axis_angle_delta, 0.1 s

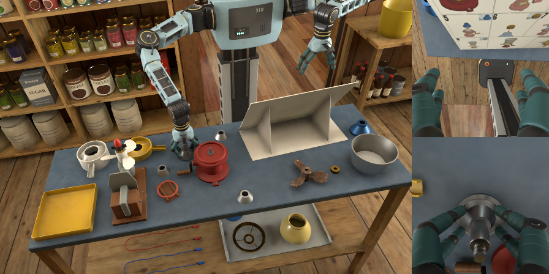R 490 -384 845, 0 0 -100, 0 100 0, 39, tips 19 -28 131, 19 27 132, -19 31 131, -19 -32 131. L 377 204 1071, 0 0 -100, 0 -100 0, 112, tips 19 66 131, 19 -66 131, -19 -66 131, -19 66 131. Base. Camera 1424 -403 1783, -72 8 -68, 19 98 -8

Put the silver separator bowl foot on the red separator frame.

right position: 0.0 0.0 -0.2; rotation: 0.67 -0.72 -0.18 0.1; gripper: 2.4; thumb: 0.0 3.2 -1.4; index: 0.0 -4.4 -2.4; middle: 0.0 -4.5 -2.2; ring: 0.0 4.5 -2.1
left position: 0.0 0.0 0.0
base: 0.0 0.0 0.0
